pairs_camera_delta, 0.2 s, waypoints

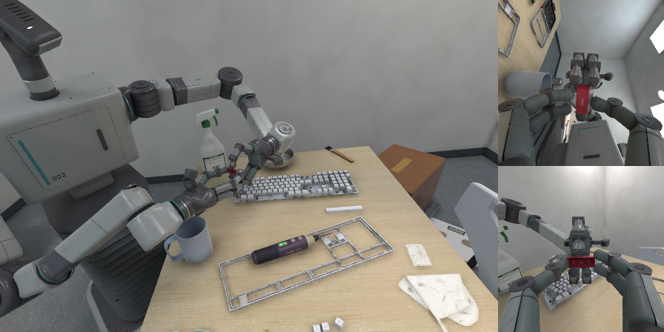R -48 21 667, 65 -46 60, 75 27 -60, 37, tips 0 -27 145, 12 27 146, -12 27 146. L -47 20 673, -65 49 -58, -12 -82 -56, 23, tips 0 21 129, 12 -20 131, -12 -20 131. Camera 581, -11 -84 -53

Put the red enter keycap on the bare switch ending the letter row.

R: position x=+0 y=+0 z=+0 rotation rx=+0.0 ry=-0.1 rz=+0.2 grip=-14 thumb thumb_x=+0 thumb_y=+10 thumb_z=-2 index index_x=+0 index_y=-7 index_z=-1 middle middle_x=+0 middle_y=-8 middle_z=-2 | L: position x=+0 y=-1 z=+0 grip=-10 thumb thumb_x=+0 thumb_y=-6 thumb_z=+0 index index_x=+0 index_y=+5 index_z=+0 middle middle_x=+0 middle_y=+5 middle_z=+0
